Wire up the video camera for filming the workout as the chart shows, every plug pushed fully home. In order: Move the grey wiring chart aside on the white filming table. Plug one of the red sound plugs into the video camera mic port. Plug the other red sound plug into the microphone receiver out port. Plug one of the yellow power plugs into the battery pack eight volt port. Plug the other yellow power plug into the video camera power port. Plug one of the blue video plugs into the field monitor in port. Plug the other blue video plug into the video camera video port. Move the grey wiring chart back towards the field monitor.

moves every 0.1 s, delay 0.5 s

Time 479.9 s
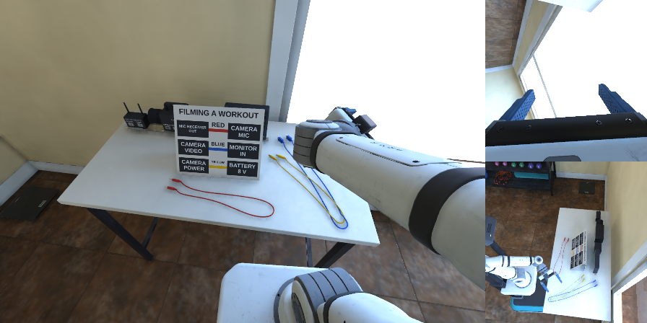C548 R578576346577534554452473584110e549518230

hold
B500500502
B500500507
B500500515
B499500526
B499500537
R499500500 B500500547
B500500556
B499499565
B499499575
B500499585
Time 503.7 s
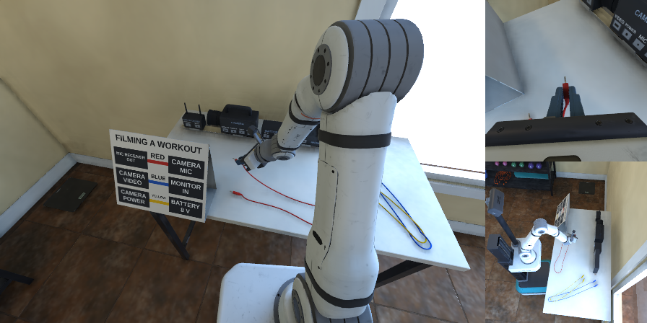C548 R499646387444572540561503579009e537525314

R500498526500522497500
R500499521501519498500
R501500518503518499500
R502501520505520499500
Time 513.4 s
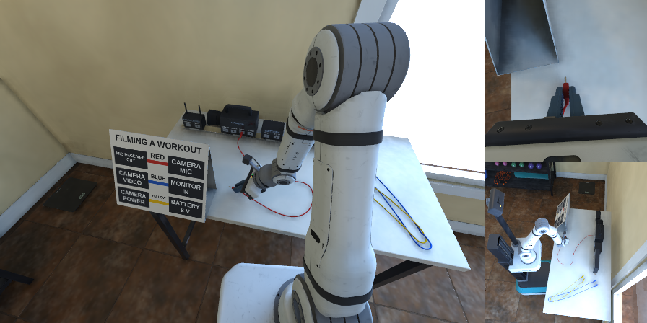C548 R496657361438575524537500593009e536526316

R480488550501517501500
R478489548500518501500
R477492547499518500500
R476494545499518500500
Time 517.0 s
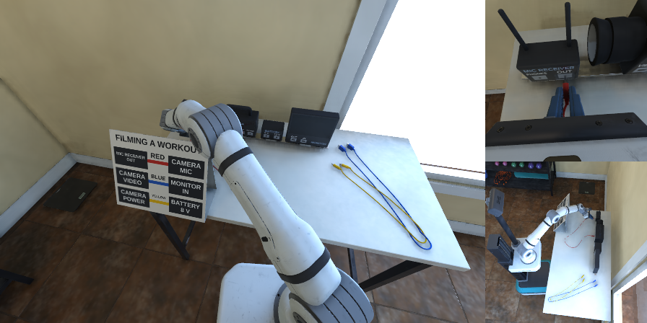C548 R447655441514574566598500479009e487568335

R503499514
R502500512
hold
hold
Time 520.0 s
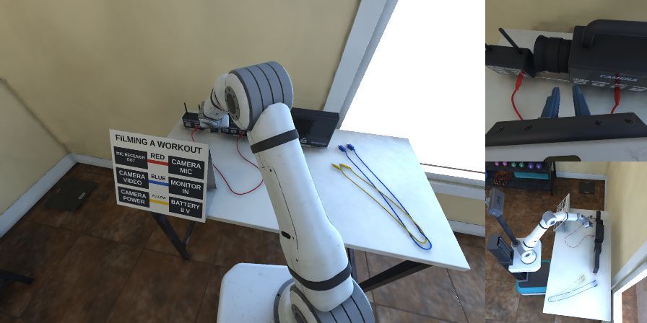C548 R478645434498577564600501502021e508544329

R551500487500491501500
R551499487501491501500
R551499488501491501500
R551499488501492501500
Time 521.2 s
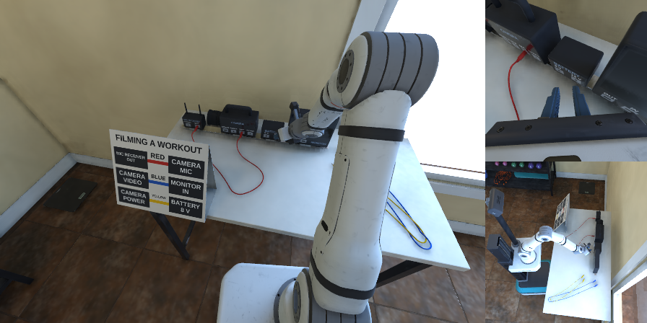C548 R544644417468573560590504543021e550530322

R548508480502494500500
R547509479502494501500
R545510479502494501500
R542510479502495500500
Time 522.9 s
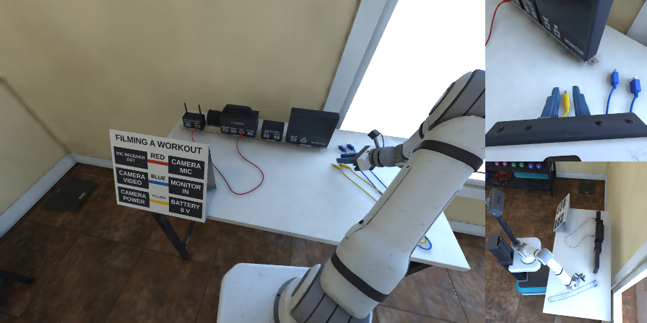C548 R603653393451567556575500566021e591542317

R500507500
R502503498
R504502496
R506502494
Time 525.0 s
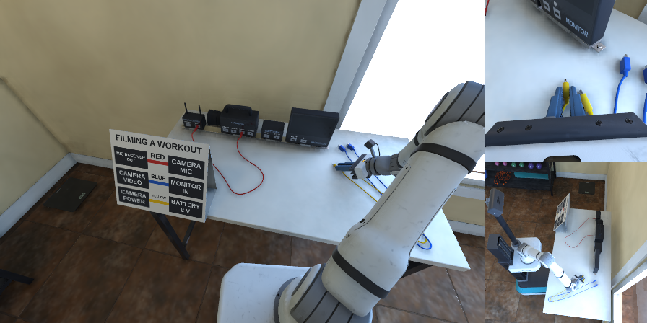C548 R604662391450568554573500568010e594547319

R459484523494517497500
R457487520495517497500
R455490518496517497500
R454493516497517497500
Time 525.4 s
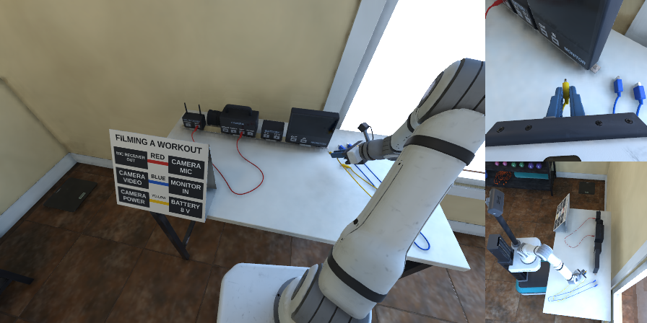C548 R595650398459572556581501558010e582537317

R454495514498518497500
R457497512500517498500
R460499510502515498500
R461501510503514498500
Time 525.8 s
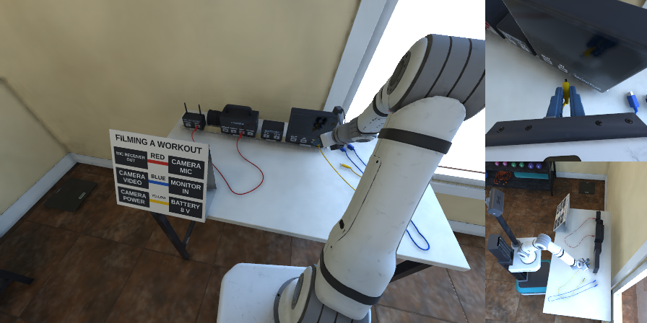C548 R578643409476578557593501536010e565529316

R458502511506514499500
R458502510509513500500
R460502509511511501500
R467502507510509502500
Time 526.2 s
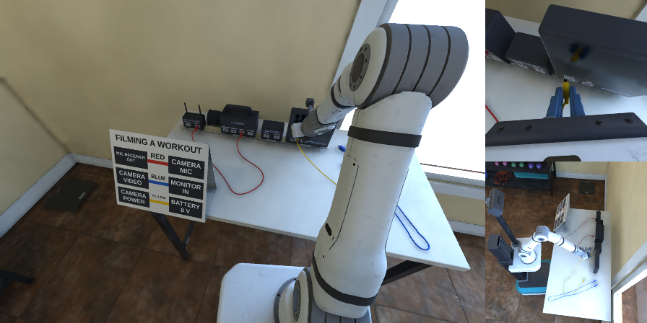C548 R558641415495581559599498511010e550526316

R475502506508507502500
R484501503506504501500
R493500501
hold
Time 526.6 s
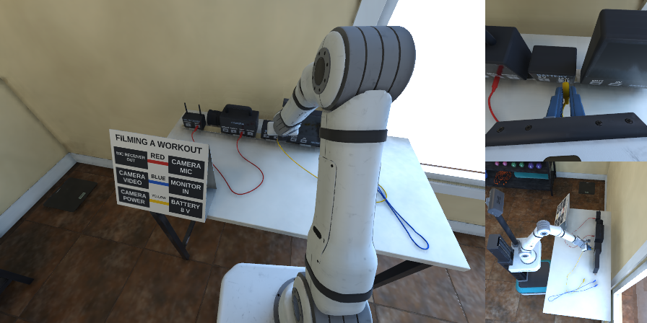C548 R541642419510575565599496490010e538528318

hold
hold
hold
R501511500501501500500
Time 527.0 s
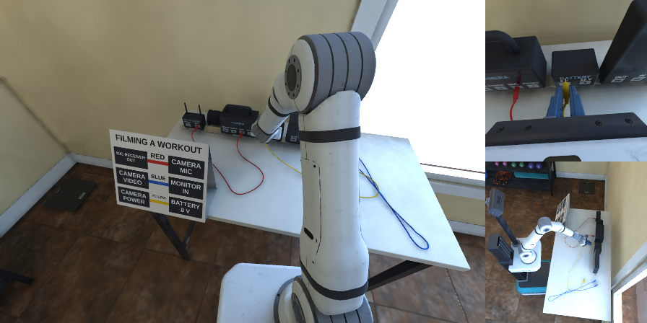C548 R529643422516567572598500479010e531530321

R501522501502501500500
R500525503502500500500
R501520503
R501513502502500499500
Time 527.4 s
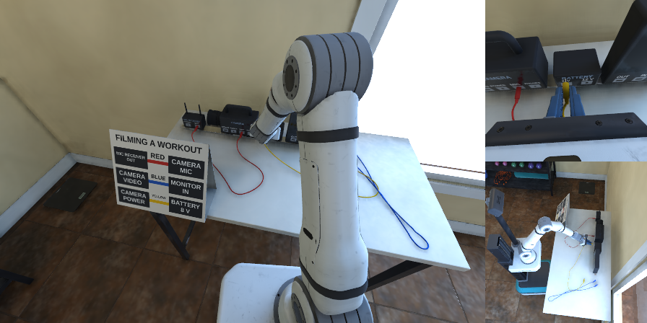C548 R529643422516567573598500479010e530531321

R501509503
R501505504
R502501505
R501500505
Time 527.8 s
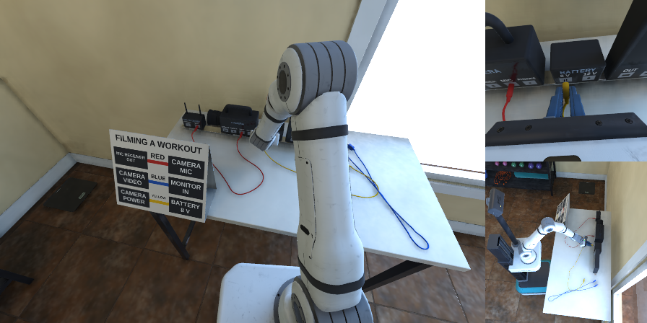C548 R529651423516565574598500479010e529535326

R502499506
R503499509
R503499511
R503499513
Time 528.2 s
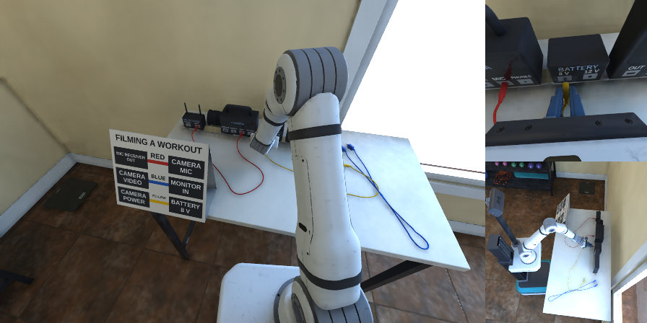C548 R530655424517564575598500479010e529538330

R504499515
hold
R503499511
hold
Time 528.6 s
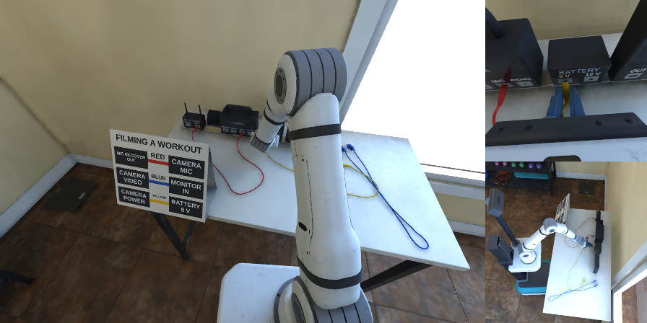C548 R530655426516565575598500479010e529539332

hold
R502499505
R501499499
R501499498
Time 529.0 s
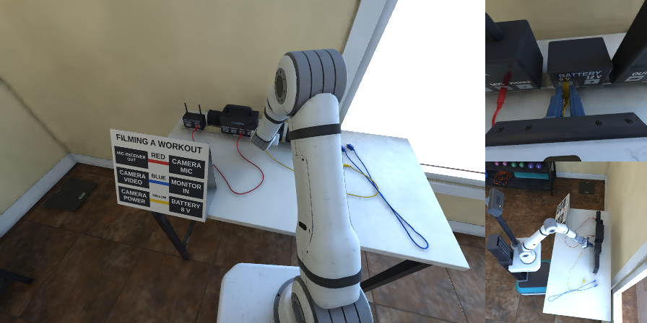C548 R530655428516566574598500479010e530539333

hold
hold
R501499498500501500512
hold
hold
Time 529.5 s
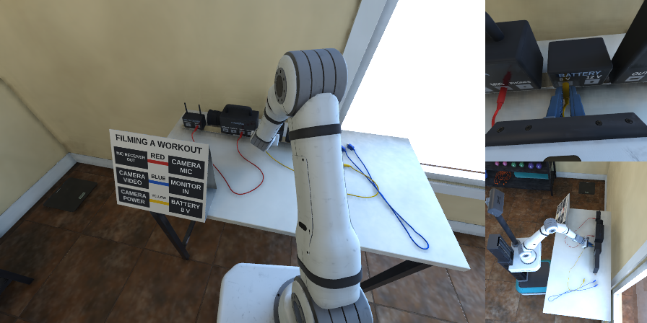C548 R530655427516564575598500479010e529539331

R500499499500500500500
hold
hold
R501492499
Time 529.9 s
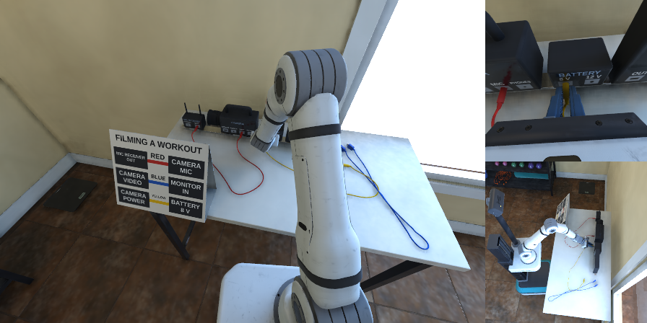C548 R530655427516564575598500479012e529539331

R502478497499499500500
R507472493497497499500
R513477490494495498500
R521486489491493497500
R528492488489490497500
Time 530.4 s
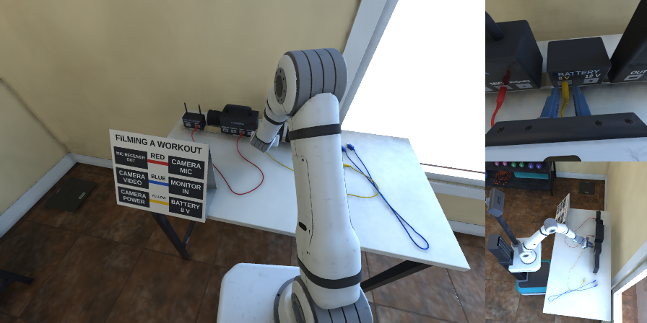C548 R530655426517564575598500479022e529539331

R533496486488487498500
R535498486488485498500
R537499487490484498500
R537500486491484499500
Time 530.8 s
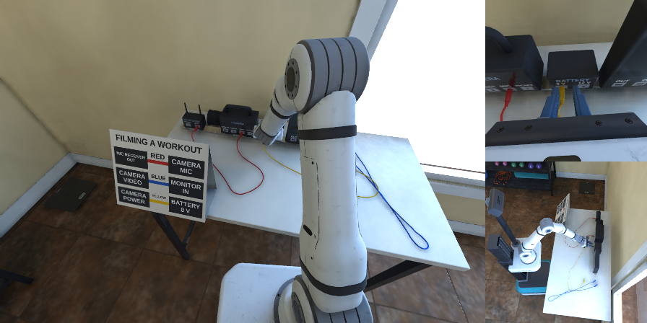C548 R533645424514567573598497483022e533532324

R537500486493483500500
R538500487495482500500
R539501488496481499500
R539503488496481499500
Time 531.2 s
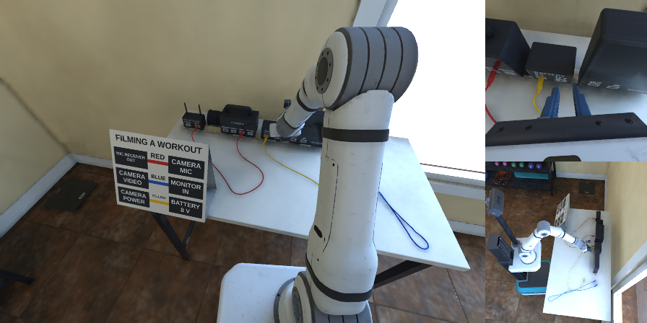C548 R546643418505578562600492502022e542528318

R538503488497481500500
R537504488498481501500
R536505488498481500500
R535507488498481500500
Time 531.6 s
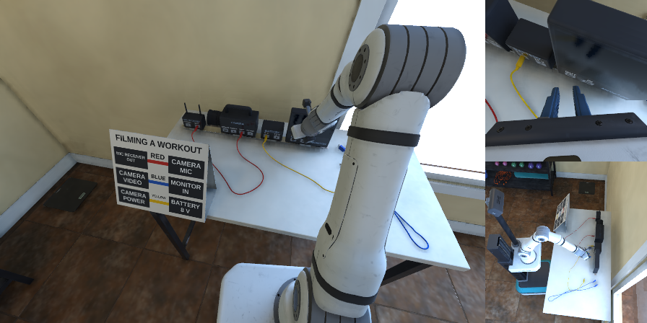C548 R563643413491584553596493528022e553527316

R534508489499481500500
R534509488499481500500
R533510488498481500500
R532511487498481500500
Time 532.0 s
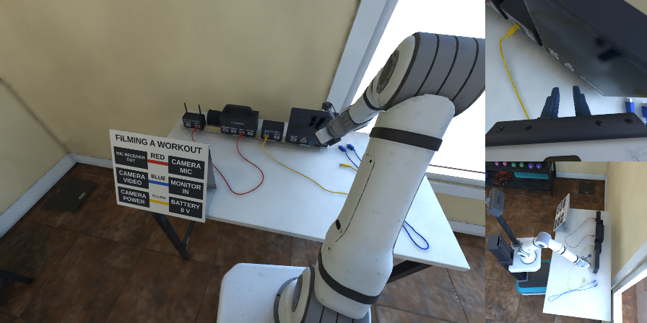C548 R579644407476586544584495555022e565530317

R531511487498482500500
R529511488498484500500
R525510489498487499500
R519508491499489499500
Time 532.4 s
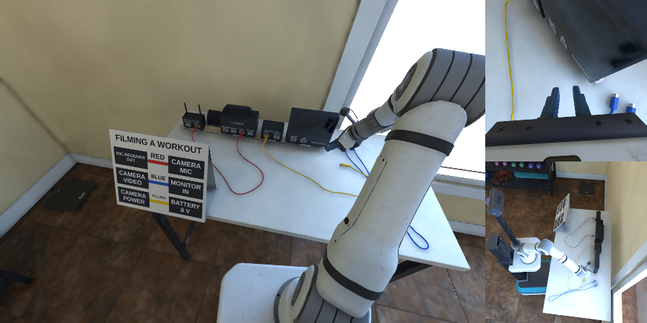C548 R594647402465587534564496576022e576536321

R512505493499493500500
R506502497
hold
hold
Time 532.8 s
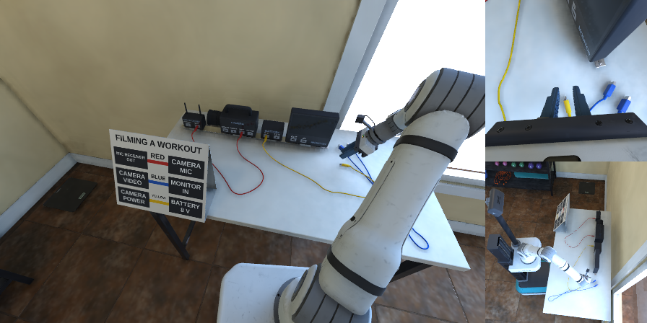C548 R608652397457588521542499591022e587545324

R500512499500498500500
R501523498501496500500
R501524499
R501516499
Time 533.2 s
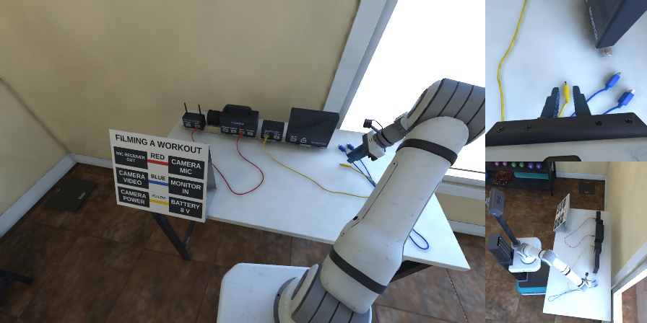C548 R613654394455588514532500595022e591549325

R500510500500500500500
R500507500
hold
hold
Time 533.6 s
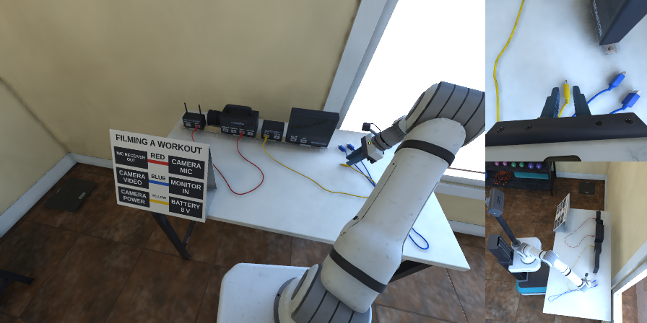C548 R614659393455588514529500596022e592552327

R500502500500500500478
hold
hold
hold
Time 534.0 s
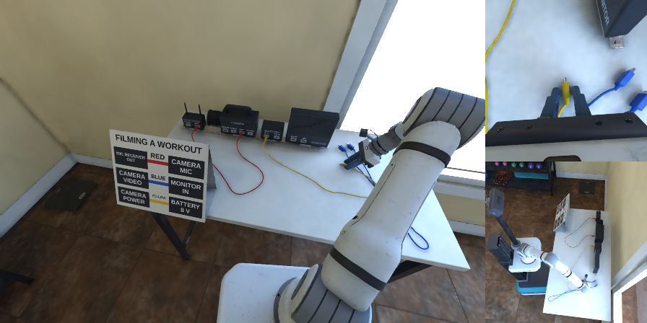C548 R614665393454588513528500596022e593555329

hold
hold
hold
hold
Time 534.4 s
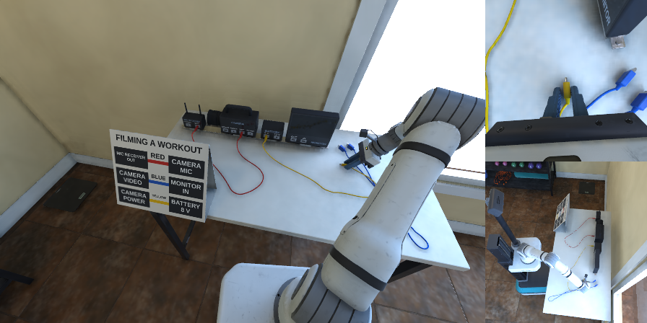C548 R614665393454588513528500596012e594555329

R496487502500501500500
R490473505501503501500
R479468507503507502500
R468474510504511503500
R459480514504514504500
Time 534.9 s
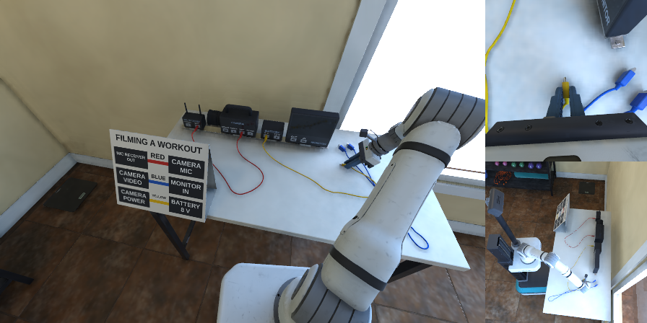C548 R614665393454588513528500596010e594555329

R453483515504516504500
R450486515505518504500
R449488516505519504500
R449492517504518504500
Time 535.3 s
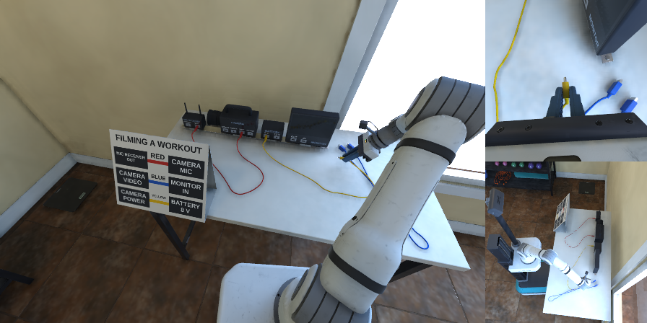C548 R608655396454587519535498594010e589548326

R449494518503518503500
R449496518503518503500
R449498518503518502500
R449500518502518502500
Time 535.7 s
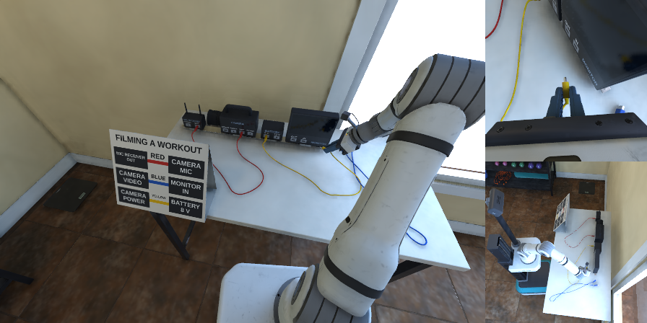C548 R587648402457582536558495581010e578538322

R449501518501518502500
R449501517500518501500
R450501516499518501500
R450501515499518501500
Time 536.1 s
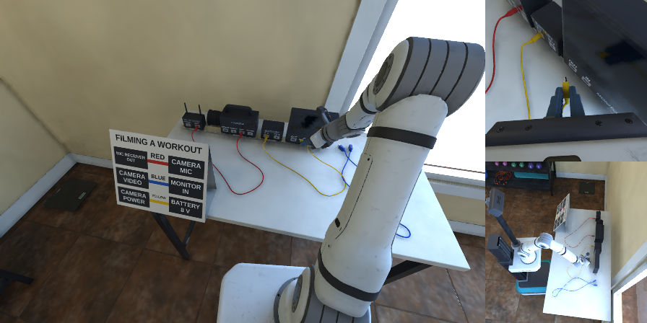C548 R565646410465579551578494562010e564532320

R450500515499518500500
R449499514498518500500
R449497514496518501500
R450497513495518501500
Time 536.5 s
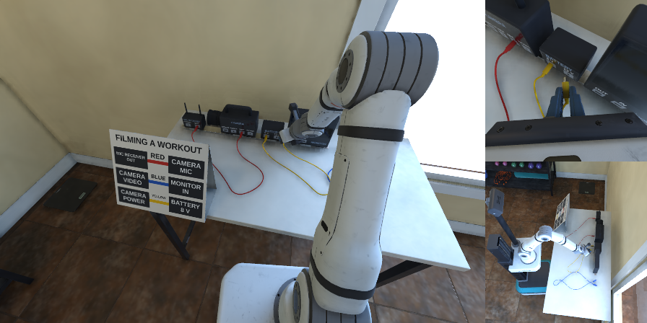C548 R543646418479578559592495539010e550530321

R450496512494518502500
R452495509493516502500
R456495506493513502500
R465496504494510503500
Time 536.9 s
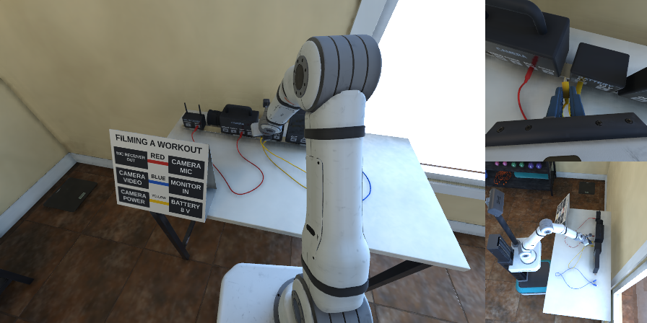C548 R521646424495580560599496513010e535532324

R474497502495507502500
R486498501
R495499500499501501500
hold
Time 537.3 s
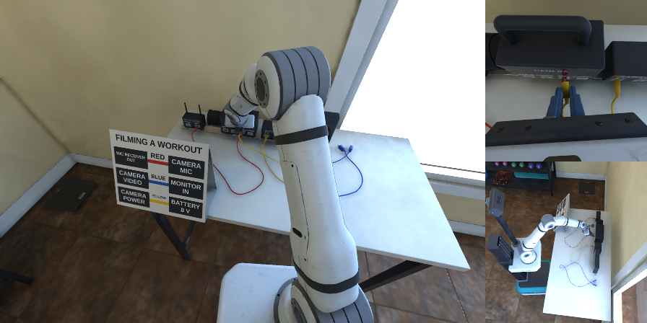C548 R500645429508585552599498488010e521537327

hold
hold
hold
hold
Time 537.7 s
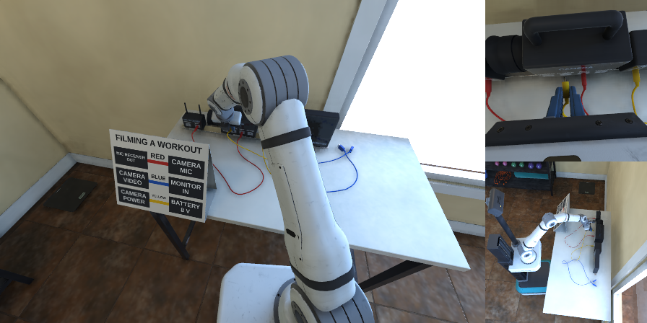C548 R490644430510588546598499479010e514541329

hold
R501511501501501499500
R501522502502501499500
R500525503
R501519503501500500500
R501513503501500500500
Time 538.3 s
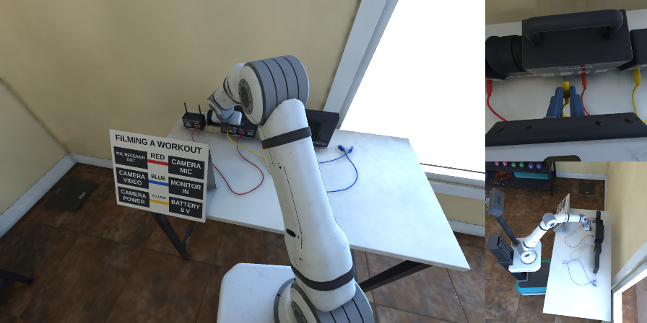C548 R490644429510589546598500479010e514541329

R501509504
R501504505501500500500
R502501505
R501500505
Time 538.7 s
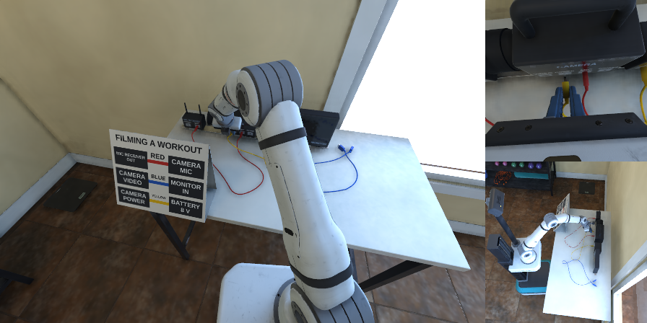C548 R491651430511588547598499478010e513544332

R501500506
R502499509
R503499511
R503499513
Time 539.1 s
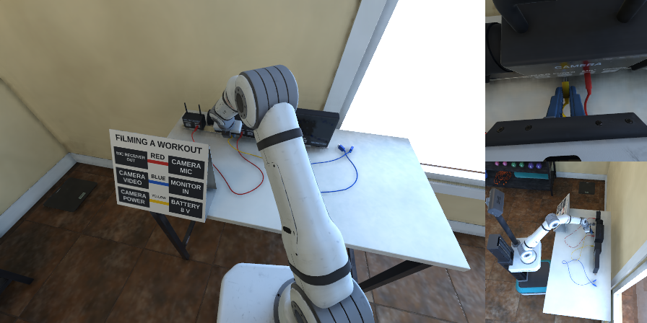C548 R491655432511587548598500478010e512547334

R504499514
R503499510
hold
hold
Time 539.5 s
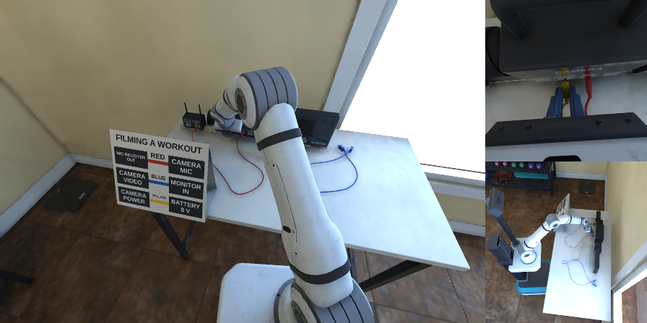C548 R492655434511587547598500478010e513549336

R502499504
R501499499
R500499498
hold
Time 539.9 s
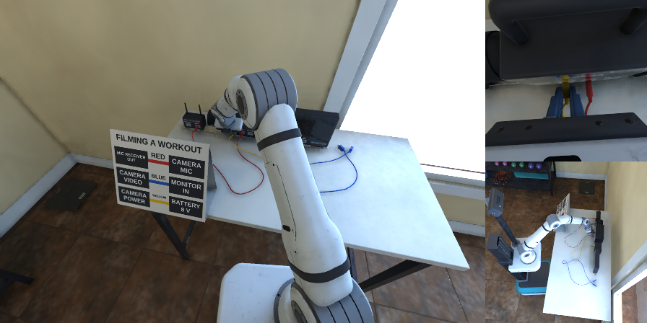C548 R492655436511588546598500478010e513550338

hold
R500499498500500500513
hold
hold
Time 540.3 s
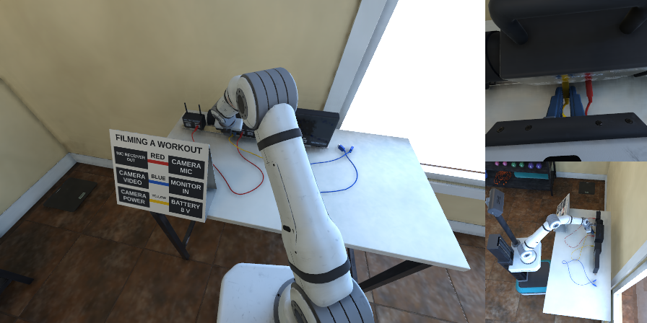C548 R492656435510587548598500478010e513549336

R500499499
hold
hold
R501492498
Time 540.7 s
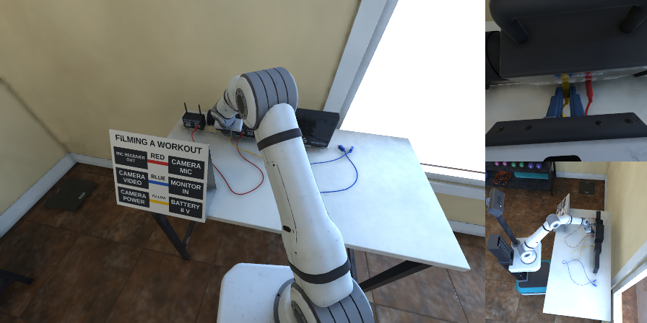C548 R492656435511587548598500478010e513549336

R503479496500501499500
R511473493501502499500
R522477490502503499500
R534486489504504498500
R544494487505505498500
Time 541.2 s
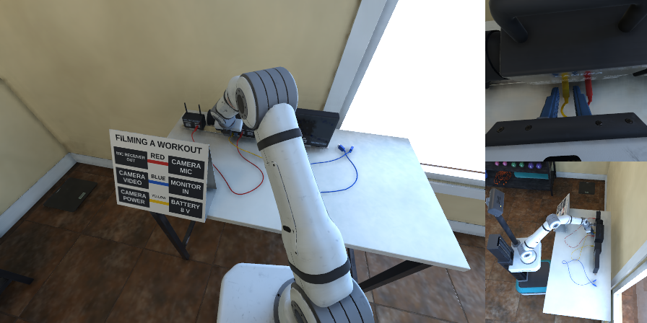C548 R492655435511587548598500478023e513549336

R550499485504505498490
R553500484504505498500
R553500484505505499500
R553500484504505499500
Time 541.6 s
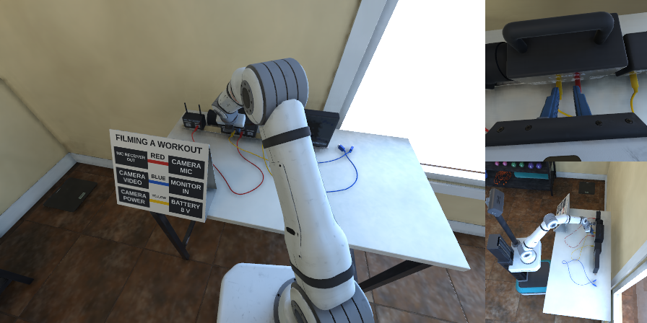C548 R497646432513586549597499476023e516542331

R553500485504505499500
R553499486504504500500
R554499486503504500500
R554499486503505500500
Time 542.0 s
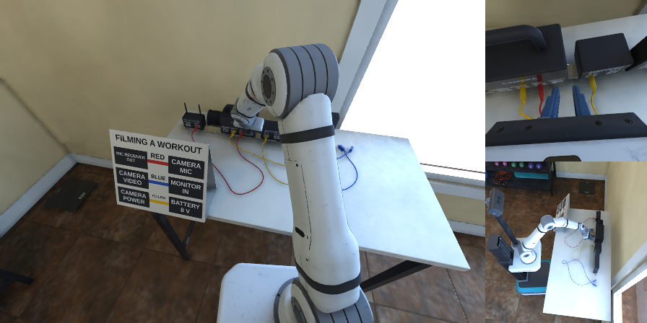C548 R517645426519582554595498469017e524535326

R553500486503505500500
R553499486503505500500
R554499486503505500500
R554499486502505500500
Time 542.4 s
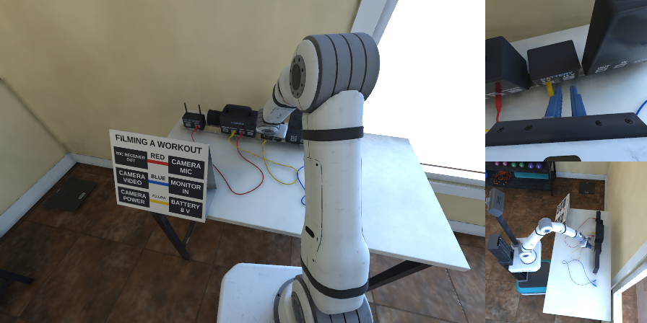C548 R540645419523578558593500463013e534530322

R554500487502505501500
R554501490503506501500
R554503493504506501500
R554504498505506501500
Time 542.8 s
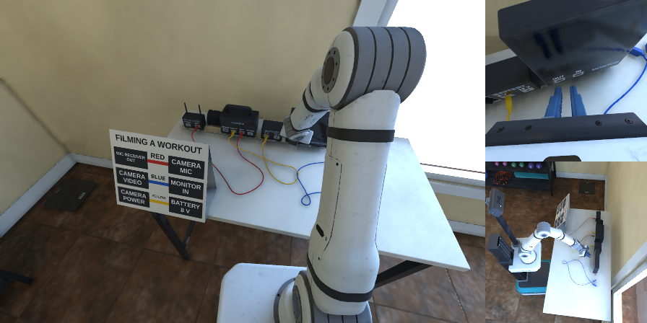C548 R564644413527576559590503456013e544528318

R553506504505505502500
R550509512506505502500
R545511517507505503500
R538511521508504504500
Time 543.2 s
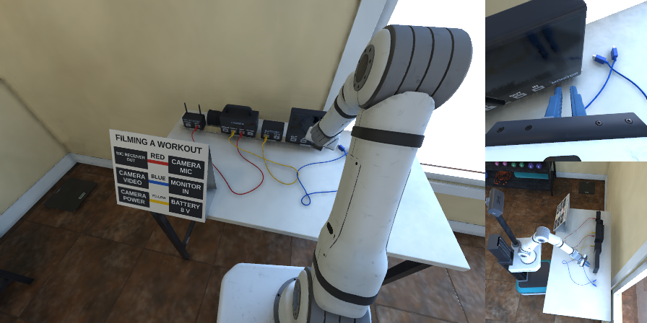C548 R587644408530574560586506450013e555527317

R530509521507502504500
R521508517506501503500
R513505512504501502500
R505502505
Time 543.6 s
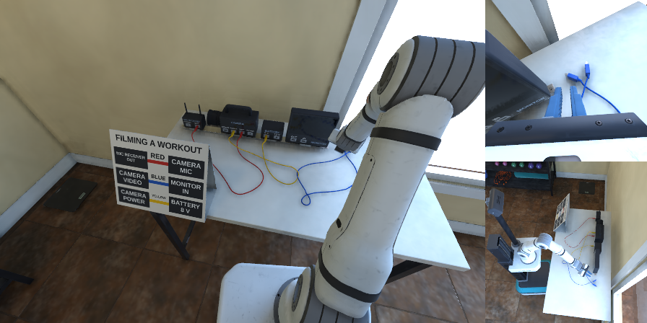C548 R610647410533570563582512444013e566532320

hold
hold
R500500500
R501504501
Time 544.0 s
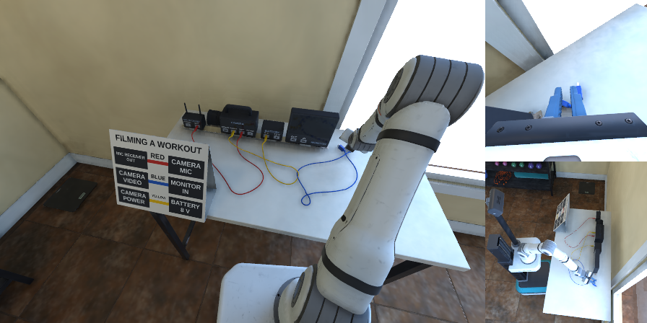C548 R623652418531566569578523442013e575540326

R501509502500501500500
R501513502
R501514501
R501511500
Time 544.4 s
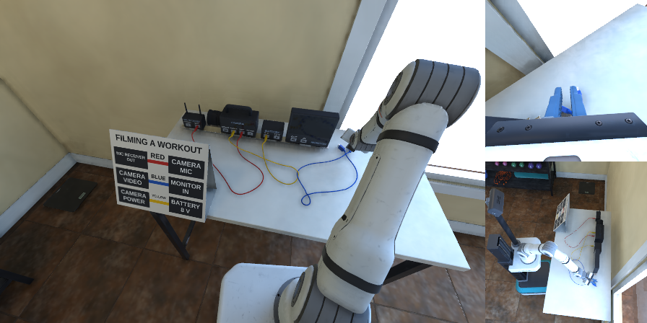C548 R625652419531565569578524442013e577542327

R502506498
R503503497
R505503496500500501500
R506503495
